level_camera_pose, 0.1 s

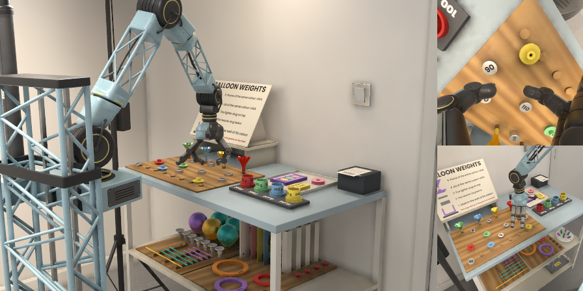R -38 509 2109, 0 100 -1, -99 0 12, 45, tips 0 -35 158, 30 125 157, 0 33 160, -30 119 162. Camera 584, 0 20 98, 100 1 0
R490627777500600499401500512045t500500500i500500500m500500500r500500500

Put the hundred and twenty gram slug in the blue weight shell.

R481628785500600500400500503045r500505496
